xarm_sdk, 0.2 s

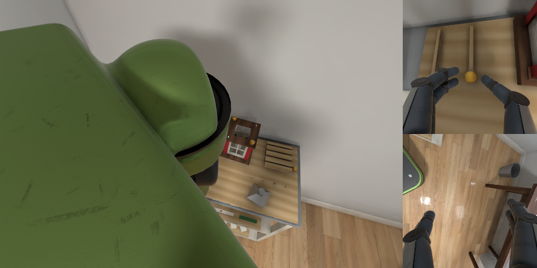R 339 -317 110, 40 -15 -90, 85 -31 43, 126, tips 0 -75 146, 12 74 147, -12 74 147. L 288 594 69, 24 53 -81, 73 -65 -21, 40, tips 0 29 145, 12 -28 147, -12 -28 147. Base. Head 68 55. Camera 58 67 998, 22 54 -81, 93 -38 0
right.set_servo_cartesian([339.0, -317.0, 110.5, 154.8, -0.1, 69.9])
right.set_gripper_position(850)
right.move_thumb(0.0, -74.9, 145.6)
right.move_index(11.5, 73.7, 146.7)
right.move_middle(-11.5, 73.7, 146.7)
left.set_servo_cartesian([288.4, 594.1, 69.3, -165.5, -33.1, 39.9])
left.set_gripper_position(268)
left.move_thumb(0.0, 29.0, 145.4)
left.move_index(11.5, -27.8, 146.6)
left.move_middle(-11.5, -27.8, 146.9)
base.move(0.0, 0.0, 0.0)
head.move(67.7, 54.6)

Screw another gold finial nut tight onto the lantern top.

right.set_servo_cartesian([339.2, -316.7, 110.5, 154.8, -0.1, 69.9])
right.move_index(11.5, 73.6, 146.8)
right.move_middle(-11.5, 73.6, 146.8)
left.set_servo_cartesian([289.8, 598.1, 66.7, -174.2, -11.5, 47.7])
left.move_thumb(0.0, 29.1, 145.4)
left.move_index(11.5, -27.9, 146.5)
left.move_middle(-11.5, -27.9, 146.8)
base.move(-0.2, 0.1, 0.0)
